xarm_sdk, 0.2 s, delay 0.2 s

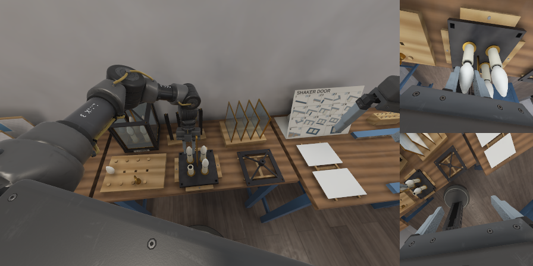R 428 -309 506, 0 0 -100, 0 -100 0, 110. L 486 165 132, -42 -11 -90, 24 -97 1, 30. Base. Head 14 52. Camera 124 18 773, 60 15 -79, 25 -97 0
right.set_servo_cartesian([428.0, -308.8, 506.0, 179.9, 0.0, 0.0])
right.set_gripper_position(850)
left.set_servo_cartesian([486.0, 165.0, 131.6, 179.6, 25.8, 13.9])
left.set_gripper_position(235)
base.move(0.0, 0.0, 0.0)
head.move(14.3, 52.0)

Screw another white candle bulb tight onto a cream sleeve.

right.set_servo_cartesian([427.5, -308.6, 506.1, 180.0, 0.0, 0.0])
left.set_servo_cartesian([487.4, 164.4, 131.4, 179.5, 24.9, -27.8])
left.set_gripper_position(351)
